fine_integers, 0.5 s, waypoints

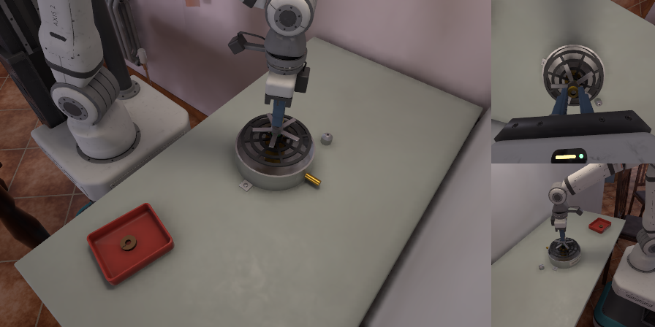R 450 207 142, 1 0 -100, -48 88 -1, 20. Camera 719 -205 604, -40 47 -79, 75 66 1
44956,20744,14166,-7824,30382,-77,1958

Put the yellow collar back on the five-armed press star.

44899,20828,12848,-7821,30377,-76,977
